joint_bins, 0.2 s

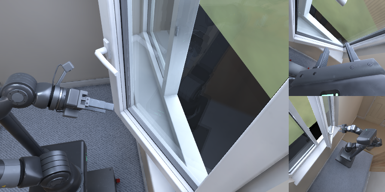R joints -15 -52 1 124 -20 50 -38, 303 14 1347, 87 -4 -49, 41 -50 77, 55. Camera 337 -356 1841, 14 62 -77, 98 -19 3

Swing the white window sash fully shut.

109 114 125 137 117 101 107 127
